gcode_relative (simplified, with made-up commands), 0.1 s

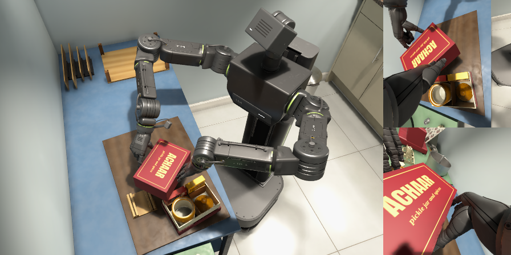R 568 -159 184, -2 7 -100, 96 29 0, 60, tips 12 -11 103, 12 87 104, 5 37 63, -8 34 56, -18 32 50. L 494 59 204, -13 41 -90, -27 86 43, 24, tips 47 -87 63, 22 -121 81, 4 -126 89, -15 -122 81, -34 -103 72. Base. Camera 896 378 1163, -45 -41 -79, -68 73 0

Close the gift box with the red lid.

T1 G91 G1 X-5.1 Y16.8 Z0.1 A0.1 B-0.1 C-4.0 S59.9
T1 M100 (index) -0.2 -1.2 0.1
T2 G91 G1 X10.2 Y19.4 Z0.0 A-0.1 B0.1 C-4.0 S29.1
